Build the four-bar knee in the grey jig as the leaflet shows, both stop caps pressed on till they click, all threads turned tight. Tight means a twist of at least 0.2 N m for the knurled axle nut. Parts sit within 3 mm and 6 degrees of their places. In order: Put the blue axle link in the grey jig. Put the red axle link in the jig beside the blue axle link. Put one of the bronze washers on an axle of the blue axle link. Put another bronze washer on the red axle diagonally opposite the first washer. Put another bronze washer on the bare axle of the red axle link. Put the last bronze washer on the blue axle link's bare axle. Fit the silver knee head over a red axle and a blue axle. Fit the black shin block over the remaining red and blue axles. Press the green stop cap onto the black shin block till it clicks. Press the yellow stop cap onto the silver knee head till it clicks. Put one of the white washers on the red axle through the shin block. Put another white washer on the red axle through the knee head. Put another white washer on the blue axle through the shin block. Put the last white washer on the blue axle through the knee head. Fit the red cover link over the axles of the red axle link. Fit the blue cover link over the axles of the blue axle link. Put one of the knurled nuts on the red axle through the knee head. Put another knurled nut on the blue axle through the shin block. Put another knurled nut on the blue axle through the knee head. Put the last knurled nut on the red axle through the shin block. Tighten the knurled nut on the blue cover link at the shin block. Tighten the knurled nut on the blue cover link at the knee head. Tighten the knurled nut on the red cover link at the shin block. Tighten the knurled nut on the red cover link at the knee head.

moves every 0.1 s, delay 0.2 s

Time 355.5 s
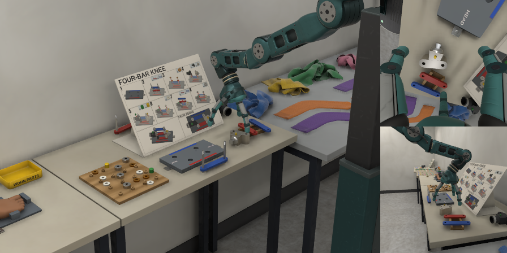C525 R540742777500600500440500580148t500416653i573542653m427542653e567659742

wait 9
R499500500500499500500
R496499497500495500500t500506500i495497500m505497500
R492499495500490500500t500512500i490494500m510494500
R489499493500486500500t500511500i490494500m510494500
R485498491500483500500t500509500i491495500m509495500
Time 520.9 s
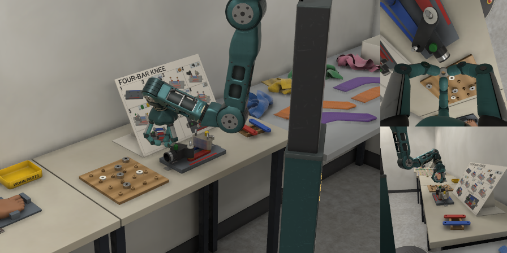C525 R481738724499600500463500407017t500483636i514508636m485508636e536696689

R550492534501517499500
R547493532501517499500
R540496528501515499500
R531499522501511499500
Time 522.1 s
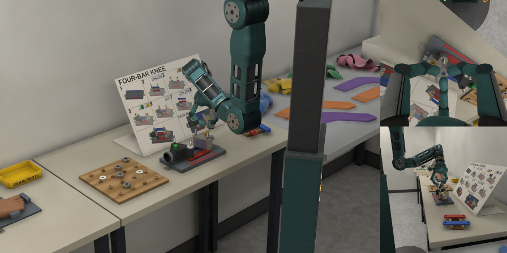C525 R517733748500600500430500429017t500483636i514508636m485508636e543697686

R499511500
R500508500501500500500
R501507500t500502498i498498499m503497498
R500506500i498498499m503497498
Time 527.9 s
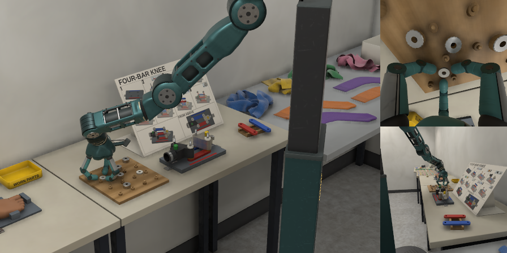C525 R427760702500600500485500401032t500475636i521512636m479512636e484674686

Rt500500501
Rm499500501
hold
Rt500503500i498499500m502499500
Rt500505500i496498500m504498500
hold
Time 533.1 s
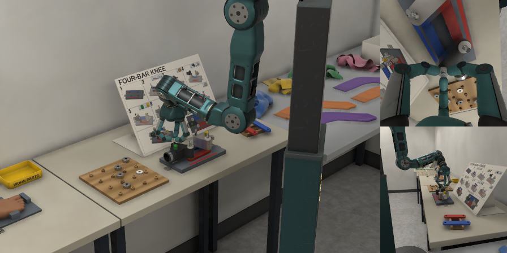C525 R486742738500600501479501402017t500483636i514508636m485508636e539697689

R500507500
R500504500
hold
R500501500
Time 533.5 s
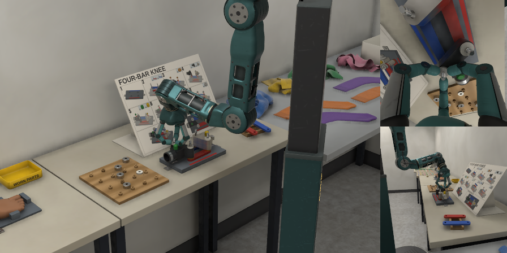C525 R486745738500600501479501402017t500483636i515508636m486508636e539697688

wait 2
Rt500501499i498499499m502499499
Rt500500501i499500500m501500500
R500500500500499500500t500499500i501501500m499501500
Rt500498500i502501500m498501500
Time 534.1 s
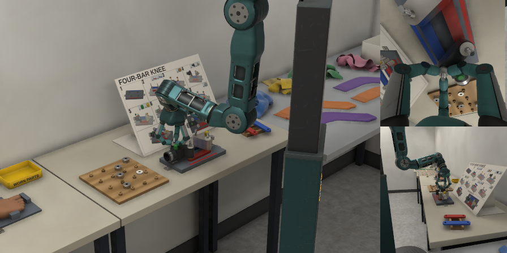C525 R486745738500600501479501402017t500483636i515508636m485508636e539697688

R500500500500500500500t500497500i503502500m497502500
R500498500500501500500t500493500i506503500m494503500
R500494500
R499489499
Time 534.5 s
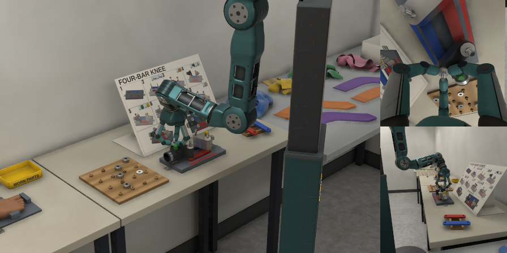C525 R486745738500600501479501402021t500481636i516509636m484509636e540697688

R495482496500501500500i502501501m498501501
R490479491
R478488480500503500500
R466501469499505500500
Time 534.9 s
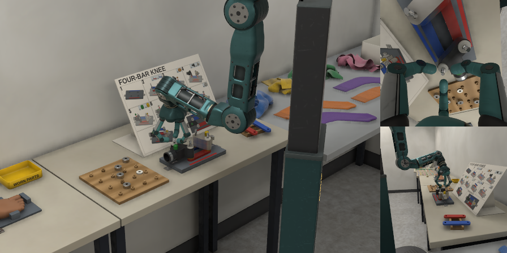C525 R486741737500600501478501402032t500476636i521512636m479512636e538697689

R459510462499506500500
R457514461499506500500
R460517463500505500500
R465520468500505501500
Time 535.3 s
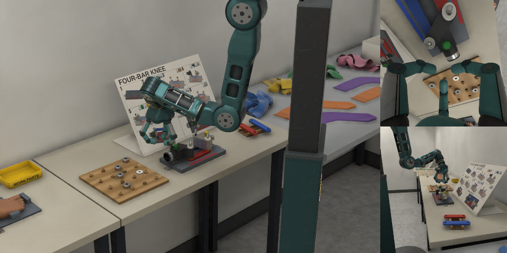C525 R473740726500600501472501404033t500475636i521512637m479512637e530696691

R476523477499504501500
R486524487
R495516495
R499506499
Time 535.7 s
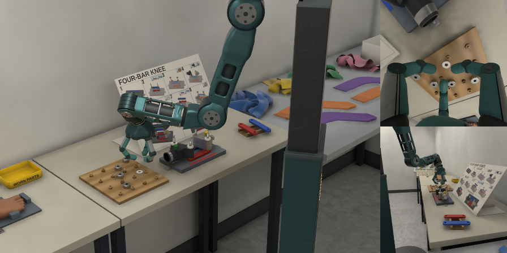C525 R458748712500600501465501406033t500475636i521512637m479512637e518693689

hold
hold
R500503500
R500508500
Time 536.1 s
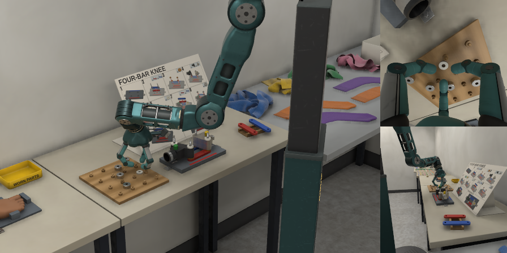C525 R457752711500600500465500406033t500475636i521512637m479512637e517693689

R500512500
R500513500
R500512500
R500510500
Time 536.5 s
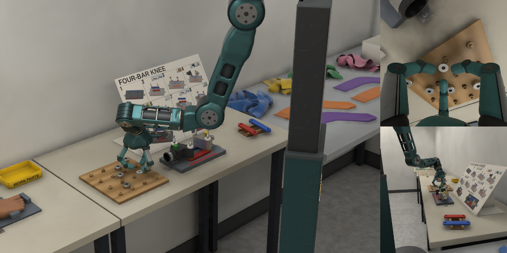C525 R457755711500600500465500406033t500475636i521512637m479512637e516693689

R500506500
R500503500
hold
R500501501
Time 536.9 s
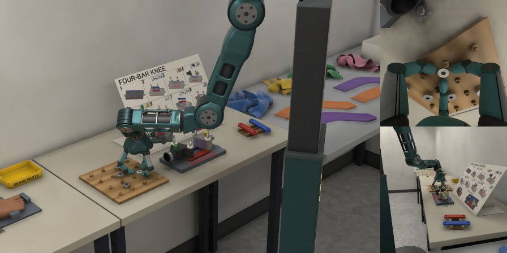C525 R457760711500600500465500406033t500475636i521512637m479512637e516693689

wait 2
Rt500505501i496497500m504498500
hold
Rt500505500m504497500
Rt500504500i496497500m504497500
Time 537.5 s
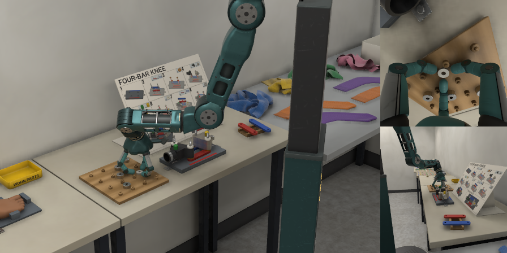C525 R457760711500600500465500406029t500478637i520512637m480512637e516693689

Ri496497500m504497500
R500501499t500503500i496497500m504497500
Rt500504500i496497500m504497500
Rt500500499i498499499m502499499
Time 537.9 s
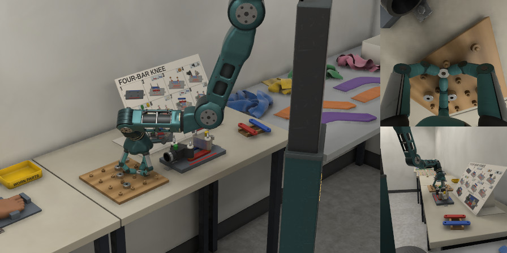C525 R457760711500600500465500406018t500482637i515509637m485509637e516693689

Rt500501498i496498497m504498497
hold
hold
Rt500502499i497498498
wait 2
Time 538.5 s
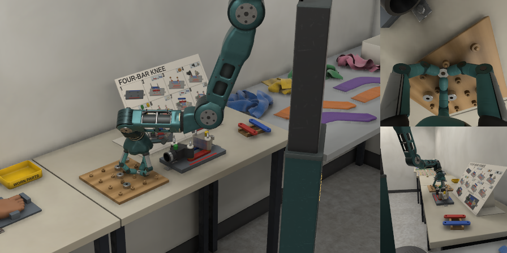C525 R457760711500600500465500406017t500482636i515508636m486508636e516693689

R500498500
R500494500
R500489500
R501485502500501500500
R505482508500502500500
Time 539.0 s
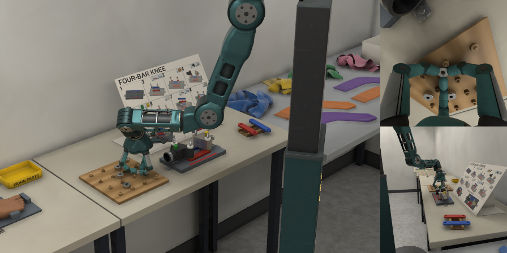C525 R457759711500600500465500406017t500482636i514508636m486508636e516693689

R510480518500504500500
R518479530500506500500
R524479540500508499500
R528479546500510499500
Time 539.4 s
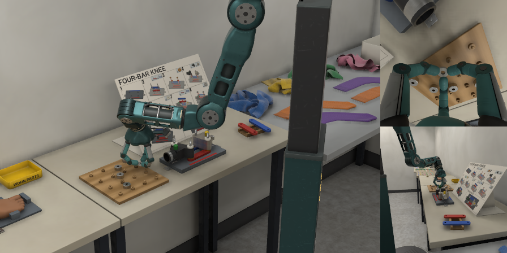C525 R459751715500600500462500407017t500482636i514508636m486508636e518693690

R531478547500510500500
R536478543501509500500
R540478539501507500500
R545479533501507500500
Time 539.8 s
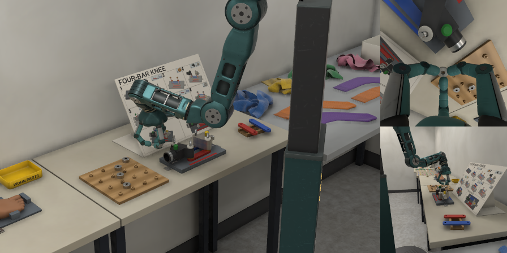C525 R470742733500600499450499413017t500482636i514508636m486508636e523694694

R548479529501508499500
R548481525500510499500
R545486523500512499500
R535500517501510499500
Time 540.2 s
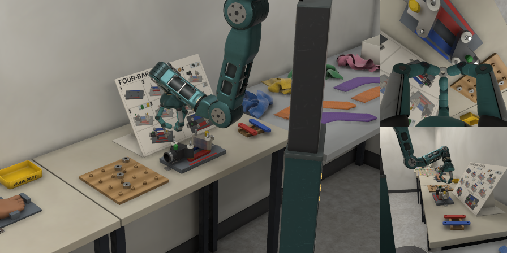C525 R489733748499600500441500419017t500482636i514508636m486508636e530695696

R522511511501506499500
R510510505
R503504501500501500500i498498499m502497498
Ri498497499m502497498
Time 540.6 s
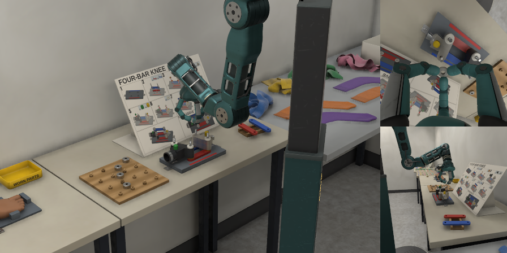C525 R505732755500600500430500428017t500482636i514508636m486508636e534696696

Ri498497499m502497498
Ri498497498m502497498
R501503500i498497498m502497498
R501506499i498497498m502497498
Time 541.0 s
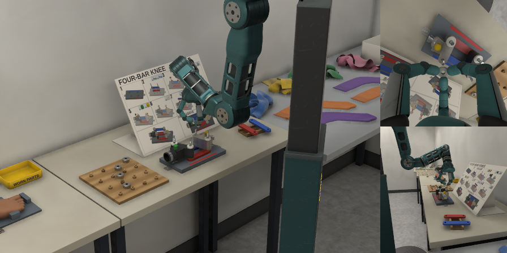C525 R505733755499600500430500429017t500482636i514508636m486508636e534696696

R501507499i498497498m502497498
R500507499i498497498m502497498
R500508500i498497498m502497498
R500510500i498497498m502497498
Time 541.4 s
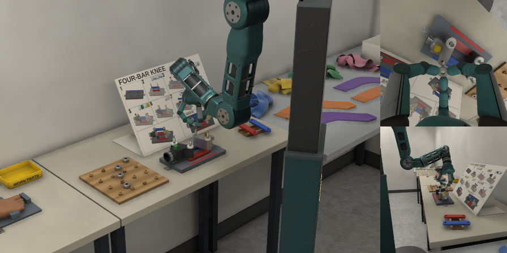C525 R506735755500600500430500429017t500482636i514508636m486508636e535696695

R500508500i498497498m502497498
R500506500i498497498m502497498
R500506500i498497498m502497498
R500507500i498497498m502497498
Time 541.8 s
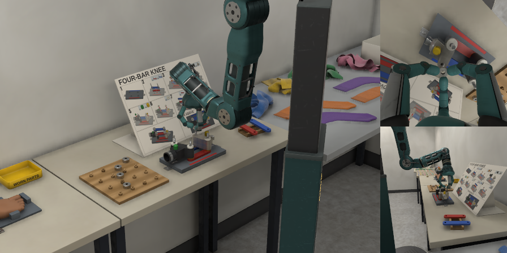C525 R506738755500600500430500429017t500482636i514508636m486508636e536696694

R500509500i498497498m502497498
R500510500i498497498m502497498
R500509500i499497498m502497498
R500508500i499497498m502497498
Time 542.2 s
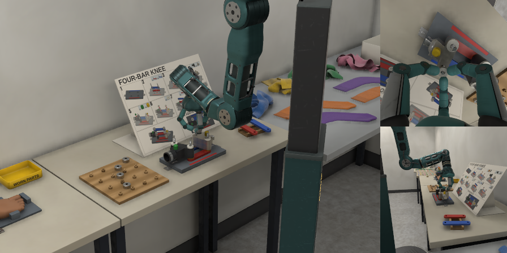C525 R506741755500600500430500429017t500482636i514508636m486508636e536696694

R500506500i499497498m502497498
R500504500i499497498m502497498
Ri499497498m502497498
Ri499497499m502497498
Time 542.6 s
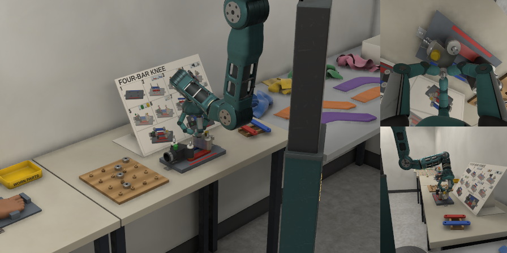C525 R506745755500600500430500429017t500482636i514508636m486508636e537696693

Rt500503498i499497499m502497498
Ri499497499m502497498
Rt500502499i499498499m501498499
Rt500501500i500499500m500499500
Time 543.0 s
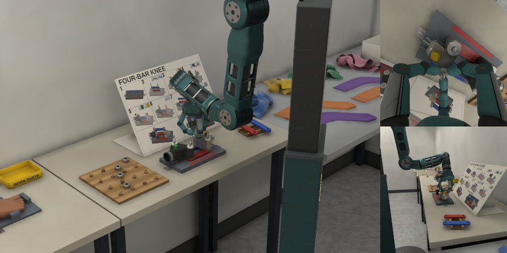C525 R506745755500600500430500429017t500482636i514508636m486508636e537696693

R500500500500499500500t500499500i501500500m499500500
Rt500498500i501501500m499501500
Rt500497500i502501500m498501500
Rt500493500i507504500m493504500
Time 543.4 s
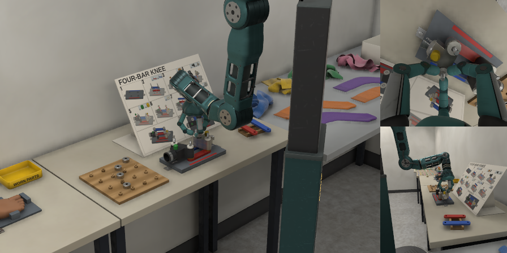C525 R506745755500600500430500428017t500482636i514508636m486508636e537696693

R500498500500501500500t500488501i511506500m488507500
R500494500i510506500
R501488500
R504482503500501500500
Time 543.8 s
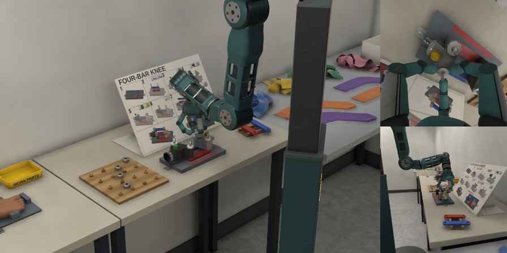C525 R506745755500600500430500428032t500474636i521512636m479512636e537696693

R510479508500504500500t500500499
R521486517500513500500
R532497525500522500500
R540506531500528499500
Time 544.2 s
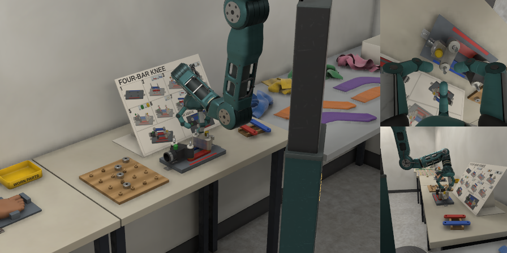C525 R508738756499600500428500431046t500469637i527516636m473516636e536696694

R544511535500532499500
R545513535500533500500
R545513535500533500500
R545513536500533499500
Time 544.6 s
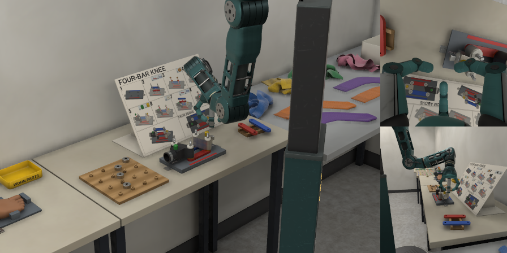C525 R524740769500600500407500463045t500469636i527516636m473516636e534695703

R545513535500533499500
R543512533500531499500
R540512531501529499500
R532513525501523499500
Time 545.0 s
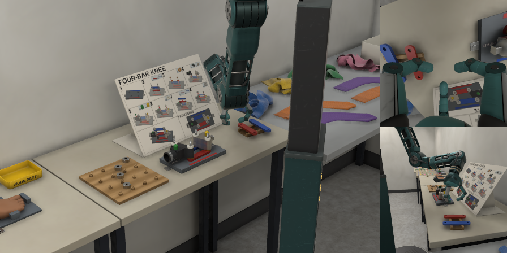C525 R543745784499600500401499511045t500469636i527516636m473516636e536690721

R524513518500517499500
R512508509500509499500
hold
R500500499
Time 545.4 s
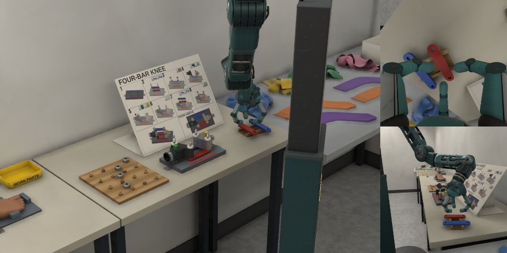C525 R557751795500600500410500545045t500469636i527516636m473516636e542680738

hold
hold
R499504500
R499508500
